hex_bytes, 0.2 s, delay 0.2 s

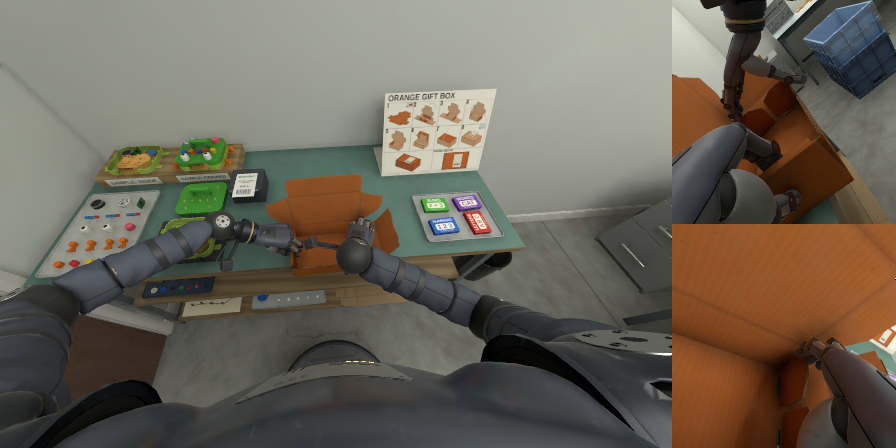R 49 607 325, 2 100 7, 23 -7 97, 96, tips 15 -34 108, 21 128 109, 4 128 110, -12 128 106, -30 122 87. L -134 622 314, 28 96 5, -96 28 -6, 4, tips 16 -38 124, 24 -58 125, 7 -58 125, -10 -43 55, -22 -42 51. Base. Head -6 56. Camera 669, 0 83 56, 100 0 0

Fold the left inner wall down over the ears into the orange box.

80080080080080080000080080080080080080080080080080080080080080080080380483E6AE80B816FEF7FD8118037FF7E98038007E1808800800800800800800800800800800800
